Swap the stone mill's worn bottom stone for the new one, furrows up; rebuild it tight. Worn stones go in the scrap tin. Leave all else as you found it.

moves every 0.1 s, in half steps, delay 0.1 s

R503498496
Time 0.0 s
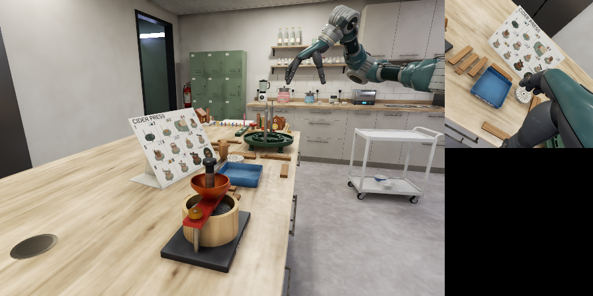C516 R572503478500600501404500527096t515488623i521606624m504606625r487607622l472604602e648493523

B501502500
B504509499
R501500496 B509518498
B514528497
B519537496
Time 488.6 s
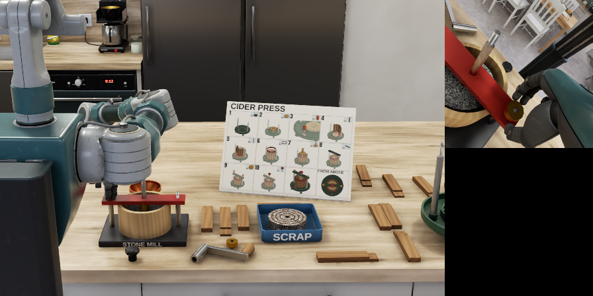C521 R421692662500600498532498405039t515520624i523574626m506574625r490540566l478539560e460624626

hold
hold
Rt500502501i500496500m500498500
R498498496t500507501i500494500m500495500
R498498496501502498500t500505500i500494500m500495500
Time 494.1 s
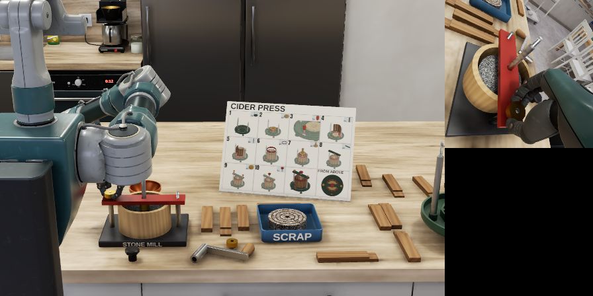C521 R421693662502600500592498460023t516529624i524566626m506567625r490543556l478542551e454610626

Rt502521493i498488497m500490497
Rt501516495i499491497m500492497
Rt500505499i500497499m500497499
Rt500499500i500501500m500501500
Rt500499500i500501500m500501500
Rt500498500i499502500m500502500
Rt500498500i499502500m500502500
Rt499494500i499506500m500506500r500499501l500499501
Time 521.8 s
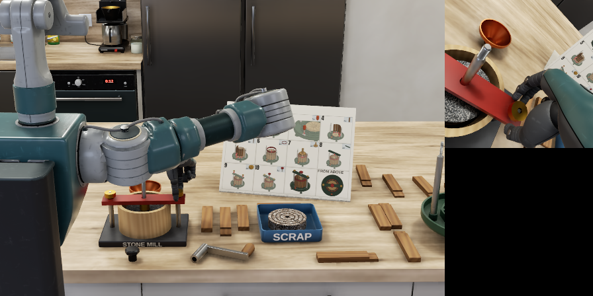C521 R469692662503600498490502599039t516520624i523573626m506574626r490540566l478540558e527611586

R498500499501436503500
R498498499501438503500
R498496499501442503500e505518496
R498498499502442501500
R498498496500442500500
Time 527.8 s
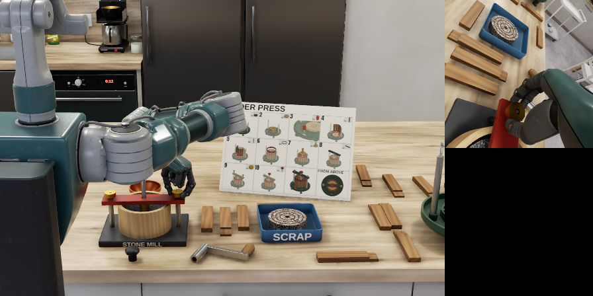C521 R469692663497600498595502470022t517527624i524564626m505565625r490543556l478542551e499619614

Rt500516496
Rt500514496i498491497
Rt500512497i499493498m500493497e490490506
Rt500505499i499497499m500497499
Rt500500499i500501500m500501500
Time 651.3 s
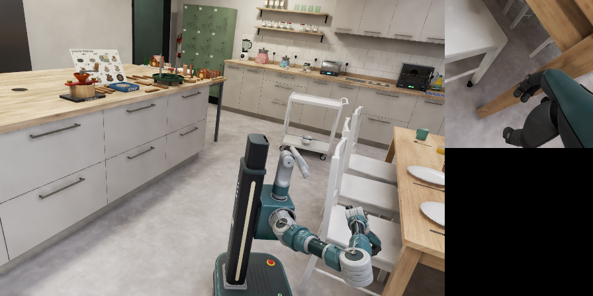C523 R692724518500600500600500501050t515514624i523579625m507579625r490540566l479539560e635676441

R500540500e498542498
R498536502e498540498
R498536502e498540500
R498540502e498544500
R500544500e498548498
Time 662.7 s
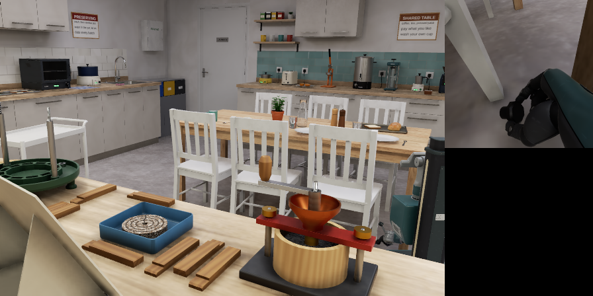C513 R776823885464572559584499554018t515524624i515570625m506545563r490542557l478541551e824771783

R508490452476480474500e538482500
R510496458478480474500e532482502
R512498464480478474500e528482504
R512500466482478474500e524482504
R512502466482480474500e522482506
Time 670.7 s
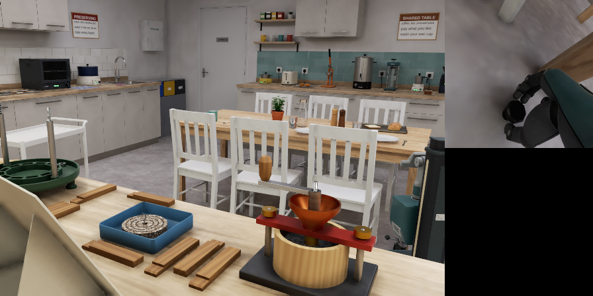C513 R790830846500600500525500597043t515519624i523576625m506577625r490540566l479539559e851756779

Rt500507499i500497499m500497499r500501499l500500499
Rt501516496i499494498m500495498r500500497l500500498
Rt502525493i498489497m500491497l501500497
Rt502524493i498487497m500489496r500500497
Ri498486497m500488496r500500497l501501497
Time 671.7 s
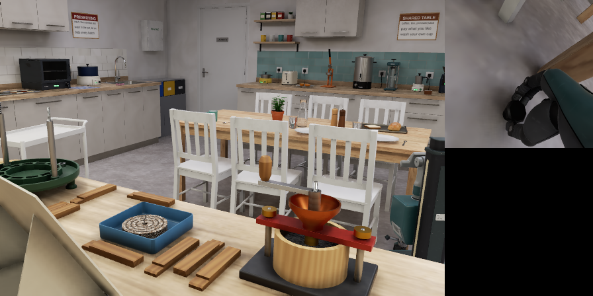C513 R790830846500600500525500597030t515525624i524570625m506570625r490540560l479539554e851756779

R502460500
R502440496500498500500e520472506
R504422492500496500500
R502408488500494500500r499501499l500501499
R504400486500494500500
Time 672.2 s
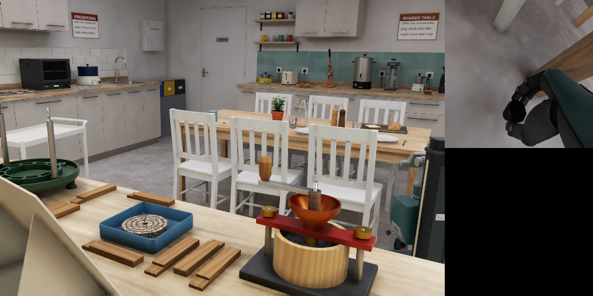C513 R790818846500600500524500597030t515525624i524570625m506570625r491541557l479540552e855751780

R504396488500492500500
R506398488500492500500r500502499e528454506
R504398488500494500500e524454510
R504400486498494498500
R504400486498494498500
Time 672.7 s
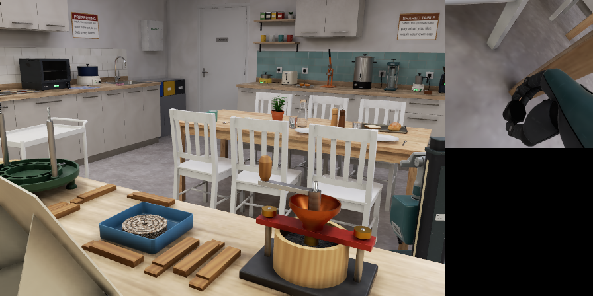C513 R792793843500600501519500598030t515525624i524570625m506570625r490543556l478541551e862741780

R504398486500492500500
R504398488500494500500
R504400488500494500500
R504400488500494500500e512454512
R504398486500492500500
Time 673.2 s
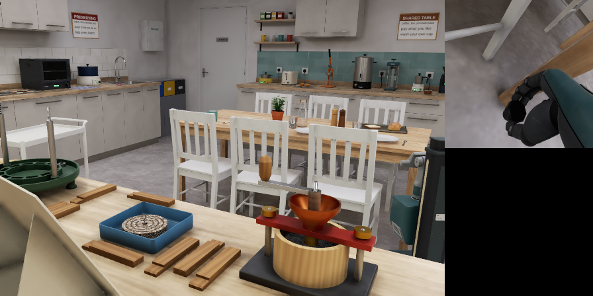C513 R793767839500600500513500599030t515525624i524570625m506570625r490543556l478541551e866731782

R506398488500494498500
R504400488498494498500
R504400488498494500500
R504400486500492500500
R504402488500494500500e504446514
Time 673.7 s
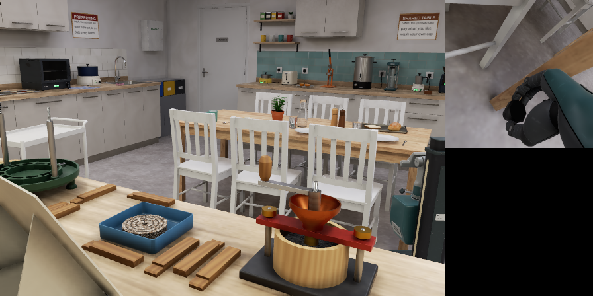C513 R794741836500600500508500600030t515525624i524570625m506570625r490543556l478541551e867721787

R502414490500494498500e504440512
R502436492e504448506
R500462494500498500500e504470500
Re504484496
hold
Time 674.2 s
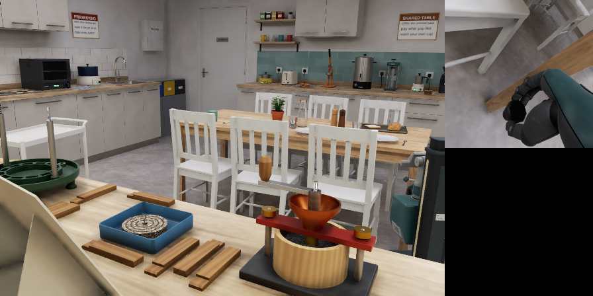C513 R795723834500600500503500600030t515525624i524570625m506570625r490543556l478541551e867708789

hold
hold
R500496500
R500492500
R500486498e500490498
R498480498e500482498
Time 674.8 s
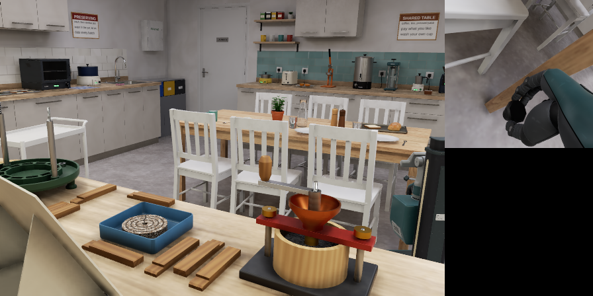C513 R795721834500600500503500600030t515525624i524570625m506570625r490543556l478541551e868707789

R498472498e500472498
R498466500e502466498
R500458500e502462498
R500452500e502458498
R498448498e498456502
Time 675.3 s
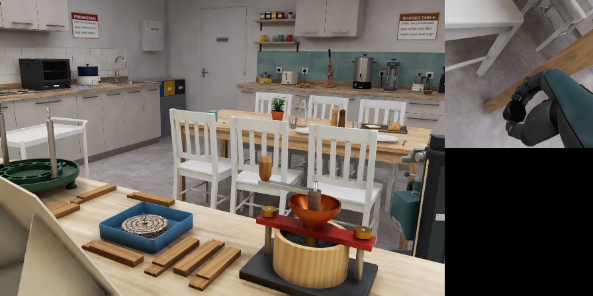C513 R795714834500600500503500600030t515525624i524570625m506570625r490543556l478541551e867700790

R498450498e500456500
R498452498e502454498
R500458500e502458496
R500456500e500458498
R498456498e502458498
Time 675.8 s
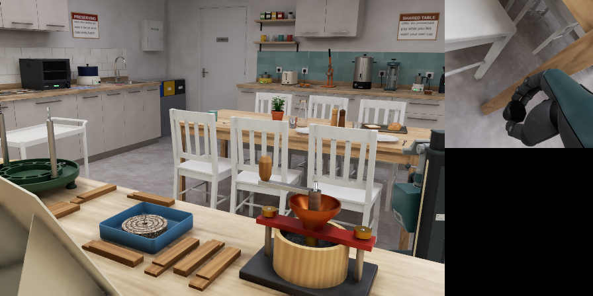C513 R795702834500600500503500600030t515525624i524570625m506570625r490543556l478541551e867689790

R498460498e500462496
R498460498e502462496
R498454500e502456498
R498456498e502458498
R500466498e502466496
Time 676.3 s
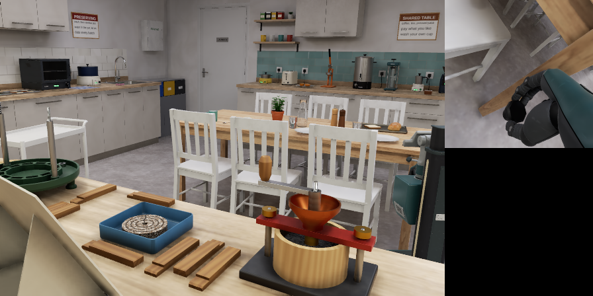C513 R795691834500600500503500600030t515525624i524570625m506570625r490543556l478541551e867678790

R500470498e504470494
R498462500e502462496
R498452500e500454498
R498448498e502452498
R500452498e500456498
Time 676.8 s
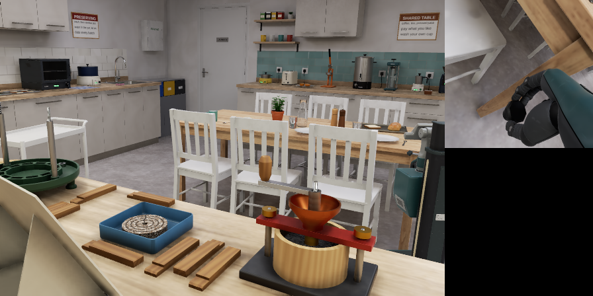C513 R795681834500600500503500600030t515525624i524570625m506570625r490543556l478541551e867668790

R498456498e502458498
R498464500e502464496
R498460500e502460496
R498454498e502456496
R498448498e500450496
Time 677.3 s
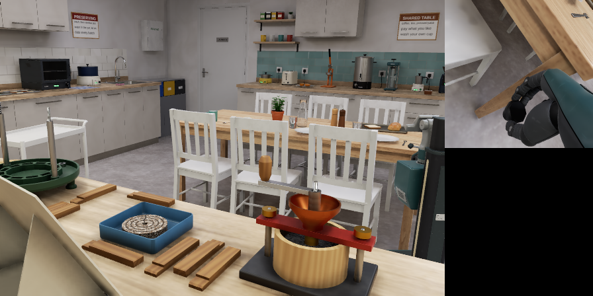C513 R795671834500600500503500600030t515525624i524570625m506570625r490543556l478541551e867658790

R498448498e502452498
R500452498e502454496
R500454498e502456496
R498456498e502456496
R498454500e500456498
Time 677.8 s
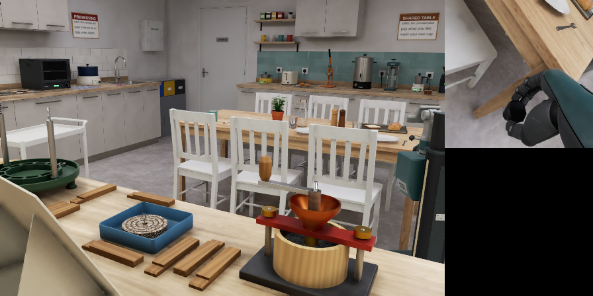C513 R795658834500600500503500600030t515525624i524570625m506570625r490543556l478541551e867645790

R498454500e502454496
R498450498e502452496
R498448498e502450496
R498448498e504450496
R498452498e502454496
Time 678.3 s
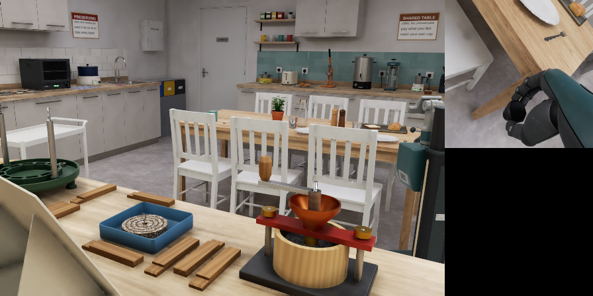C513 R795646834500600500503500600030t515525624i524570625m506570625r490543556l478541551e867633790

R498454498e502456496
R498452498e500454498
R498452498e502454496
R498452498e502452496
R498454498e504454494
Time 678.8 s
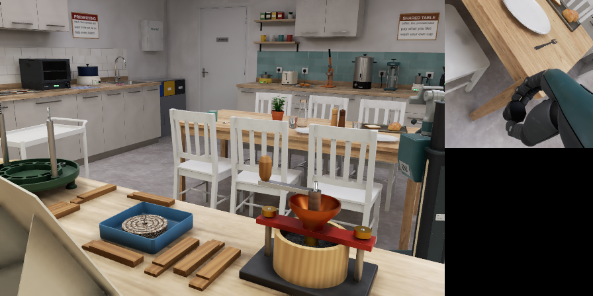C513 R795633834500600500503500600030t515525624i524570625m506570625r490543556l478541551e867619790

R500458498e504454492
R500466498e504462492
R498472498e504470494
R498480498e502480496
R498486500e500488498
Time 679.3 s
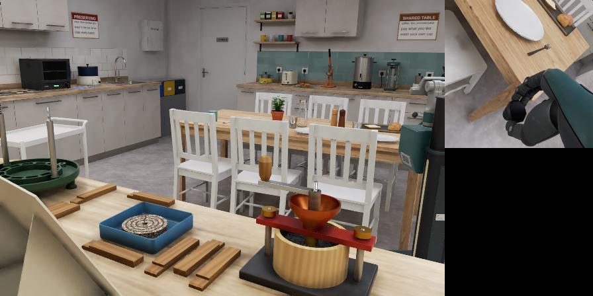C513 R795625834500600500503500600030t515525624i524570625m506570625r490543556l478541551e868611789

hold
R498496498
hold
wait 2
R498496498
R498492498
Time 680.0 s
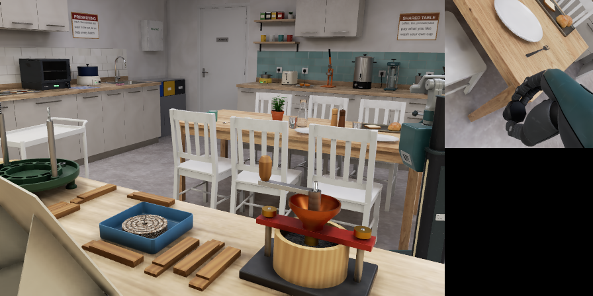C513 R795624834500600500503500600030t515525624i524570625m506570625r490543556l478541551e867609789

R498484498e502484496
R498476498e502476496
R498468498e502468496
R498466498e502466496
R498458500e500460498
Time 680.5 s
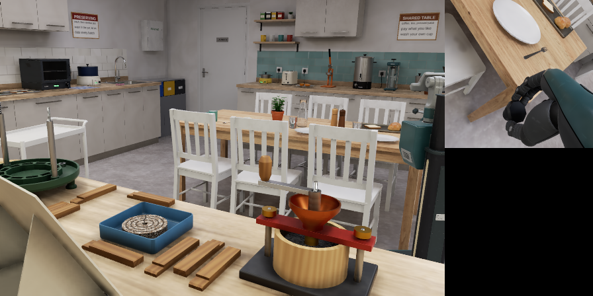C513 R795619834500600500503500600030t515525624i524570625m506570625r490543556l478541551e867605789

R498452498e500458498
R498446498e500452498
R498442498e502448498
R498448498e500450498
R498456498t502524492i499487496m499489497e502456496
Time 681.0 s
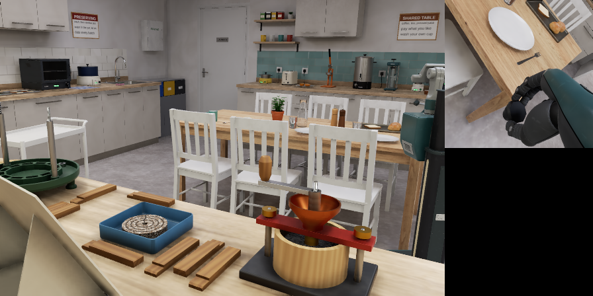C513 R795607834500600500503500600030t515525624i524570625m506570625r490543556l478541551e867594790

R498458498e502460496
R498454498e502456496
R496452498e502456498
R498454498e502458496
R498454498e502456496
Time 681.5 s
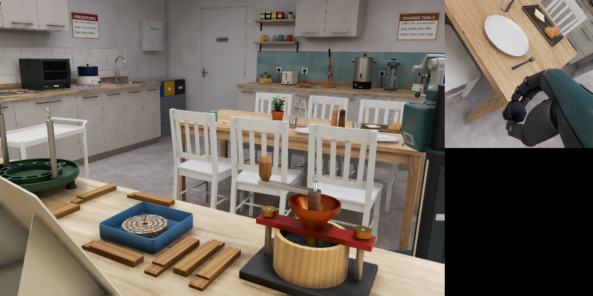C513 R795595834500600500503500600030t515525624i524570625m506570625r490543556l478541551e867582790

R498454498e504452494
R498450498e502452496
R498450498e502452496
R498450498e502452496
R498452498e504452494
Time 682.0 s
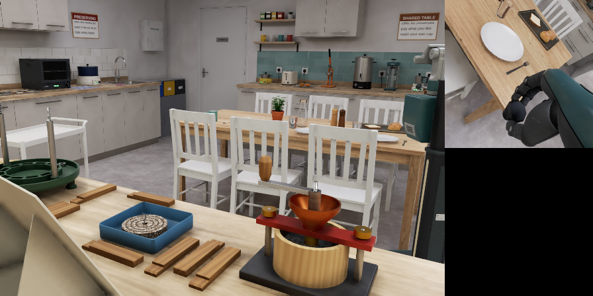C513 R795584834500600500503500600030t515525624i524570625m506570625r490543556l478541551e867571790

R498452498e502454496
R498454498e502456496
R496450498e502454498
R496452498e502454496
R498452498e502454496
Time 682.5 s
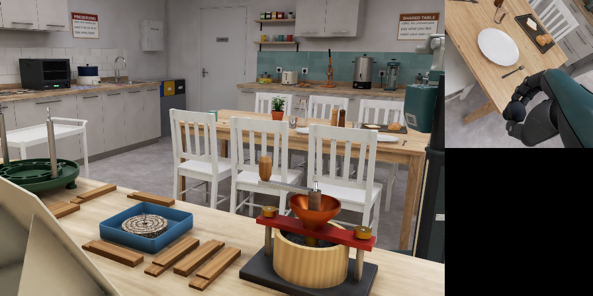C513 R795570834500600500503500600030t515525624i524570625m506570625r490543556l478541551e867556790

R498458498e504458494
R498456498e502458496
R498456496e504458494
R498454496e504456494
R498452498e502454494
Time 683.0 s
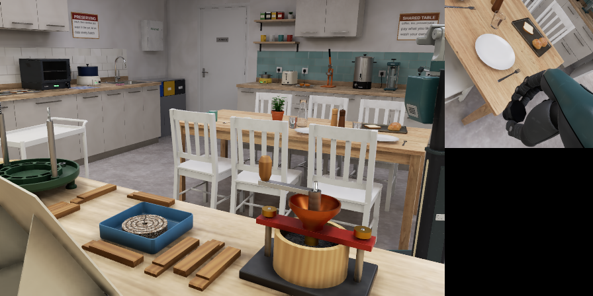C513 R795560834500600500503500600030t515525624i524570625m506570625r490543556l478541551e867547790

R496452498e502452496
R496450498e502452496
R498448498e502452496
R498448498e502450496
R498454498e504454494
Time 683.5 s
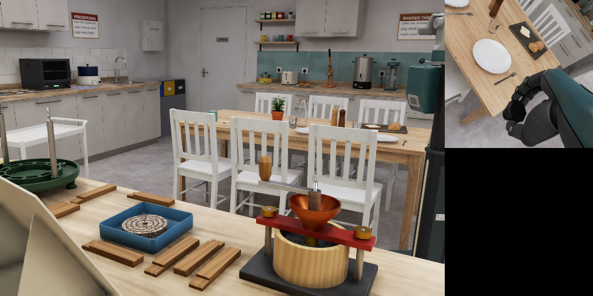C513 R795548834500600500503500600030t515525624i524570625m506570625r490543556l478541551e867535790

R498456498e504456494
R498458496e504460494
R496456496e502460496
R496456498e502458496
R496454498e504454494
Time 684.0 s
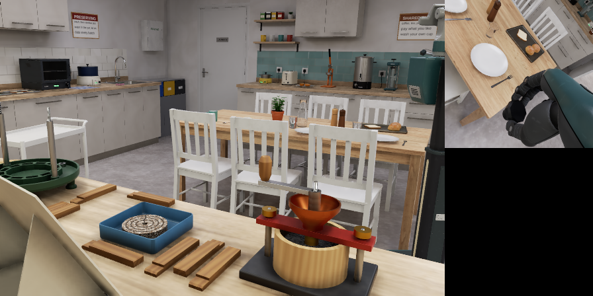C513 R795537834500600500503500600030t515525624i524570625m506570625r490543556l478541551e867524790

R498456498e506454492
R498460496e504460492
R498468498e504466492
R496476498e504474494
R498482498e504484494
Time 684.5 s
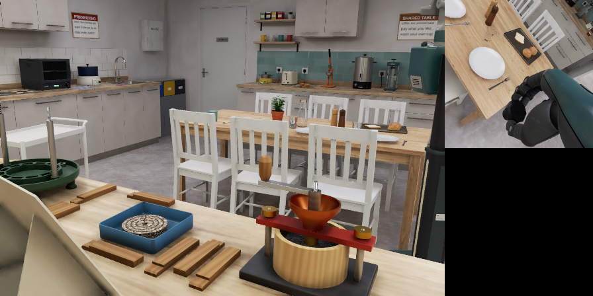C513 R795527834500600500503500600030t515525624i524570625m506570625r490543556l478541551e867513790

Re504492494
hold
R496498496
hold
hold
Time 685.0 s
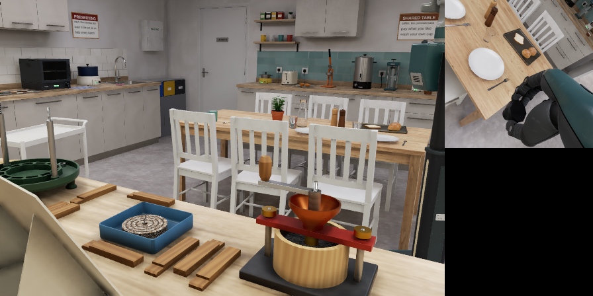C513 R795525834500600500503500600030t515525624i524570625m506570625r490543556l478541551e867511789

hold
B499501502
B498505507
B497510515
B495515524
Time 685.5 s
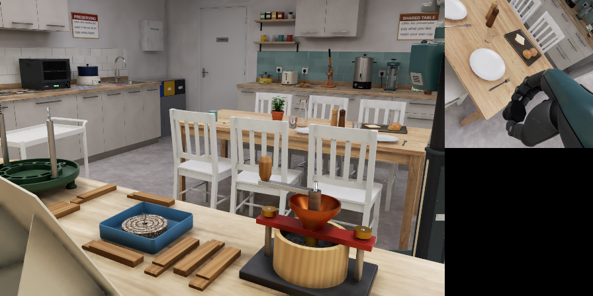C513 R793525834500600500502500600030t515525624i524570625m506570625r490543556l478541551e866511790

B493520532
B490525540
B488530547
B486534555
B485537561
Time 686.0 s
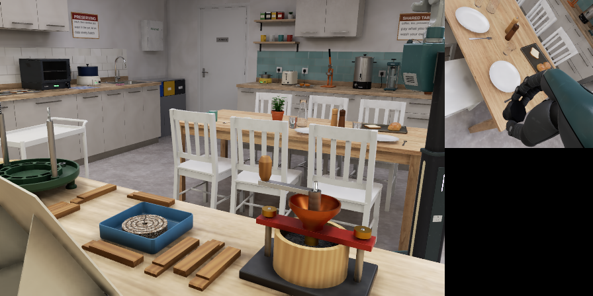C513 R766525832500600500489500599030t515525624i524570625m506570625r490543556l478541551e847511798

B483541567
B482544572
B480547577
B479549581
B477551584
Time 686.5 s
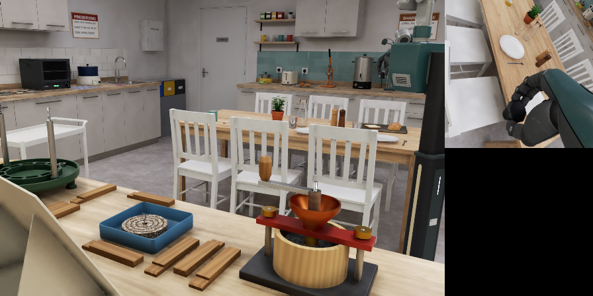C513 R718525821500600500465500594030t515525624i524570625m506570625r490543556l478541551e807511807

B477553586
B476554588
B476554589
B476554590
B477553589
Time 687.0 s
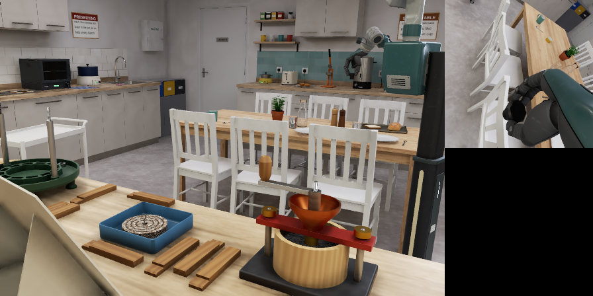C513 R665525790500600500438500578030t515525624i524570625m506570625r490543556l478541551e755510804

B477553587
B477551585
B478550582
B480547578
B482545573
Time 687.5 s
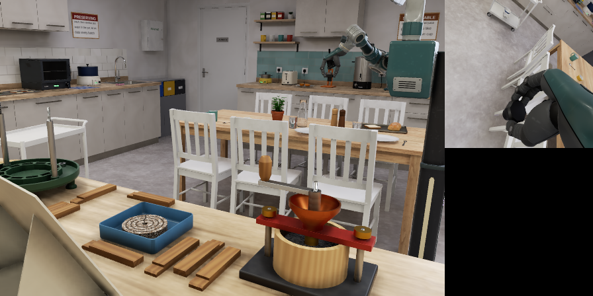C513 R626525745500600500417500556030t515525624i524570625m506570625r490543556l478541551e706510785

B483541568
B484538562
B486534556
B488530549
B490526542
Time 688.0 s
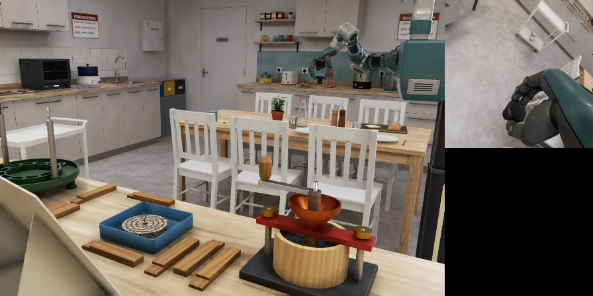C513 R604525703500600500406500535030t515525624i524570625m506570625r490543556l478541551e669511758

Rt503523493i498487497m500488496 B492521534
B494516526
B496511517
B498506509
B501502505
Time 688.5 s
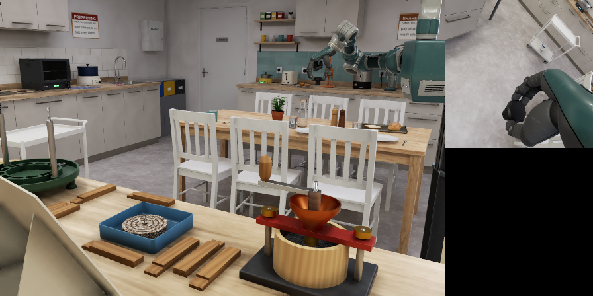C513 R599525687500600500404500527030t515525624i524570625m506570625r490543556l478541551e660511748

B505502508
B509506516
B513510525
B518514534
B522517542
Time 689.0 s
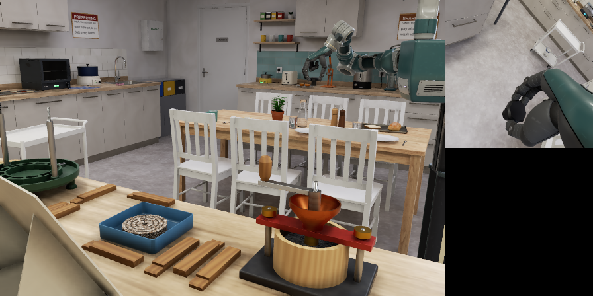C513 R592525680500600500402500522030t515525624i524570625m506570625r490543556l478541551e651511744

B526520549
B529523556
B532526562
B534528568
B537530574
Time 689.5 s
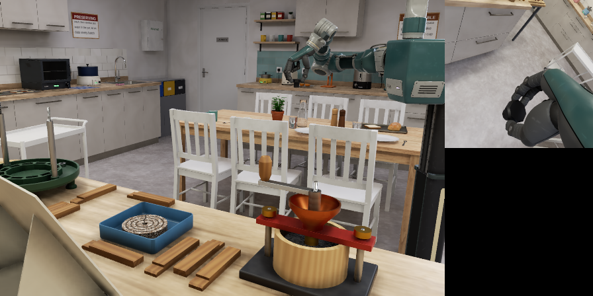C513 R567525651500600500400500503030t515525624i524570625m506570625r490543556l478541551e615511726

B540533578
B542535582
B543536585
B543536588
B544537589
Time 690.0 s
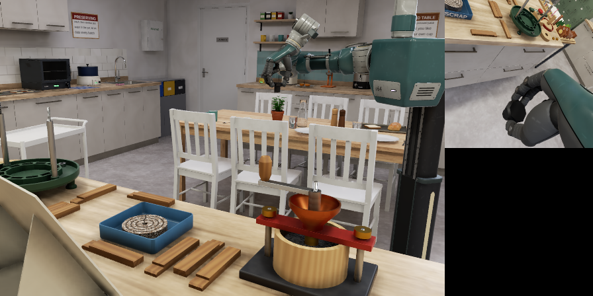C513 R542525599500600500403500475030t515525624i524570625m506570625r490543556l478541551e568511686

B544538589
B545538589
B544537588
R504498498 B543536586
B542535583
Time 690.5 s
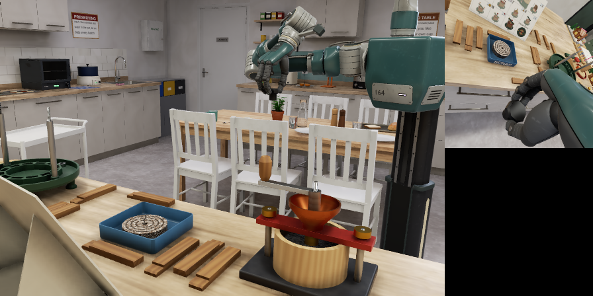C513 R533525531500600500418500443030t515525624i524570625m506570625r490543556l478541551e526510615

B541533580
B538531576
B535529571
B533527565
Rt501523493 B530524558
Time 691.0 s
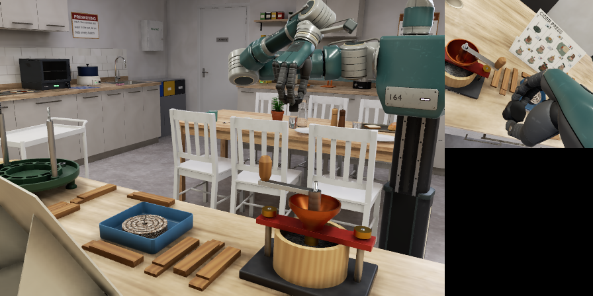C513 R541525483500600500434500425030t515525624i524570625m506570625r490543556l478541551e514510569

B527521551
B523517544
B519514537
B515511529
B511508520
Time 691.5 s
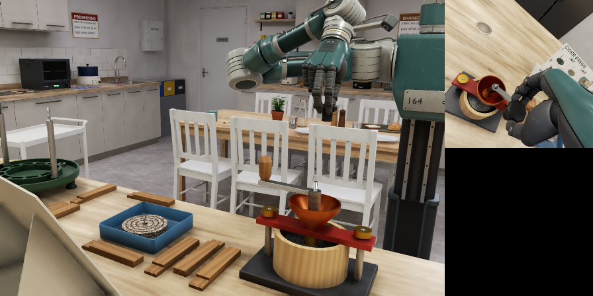C513 R552525452500600500447500415030t515525624i524570625m506570625r490543556l478541551e512510530

B506504512
hold
hold
hold
hold
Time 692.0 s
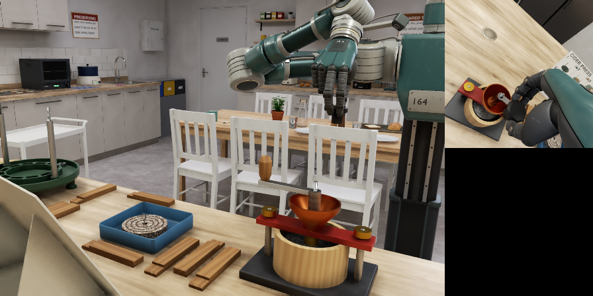C513 R555525448500600500449500414030t515525624i524570625m506570625r490543556l478541551e512510521

hold
hold
hold
hold
R500506496500482500500
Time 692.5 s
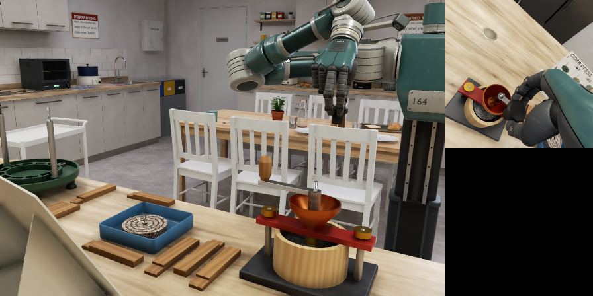C513 R555525447500600500449500414030t515525624i524570625m506570625r490543556l478541551e512511521

R496514488500460500500
R492520486500444498500
R492518486500436498500
R494518486500434498500
R496516484498432500500
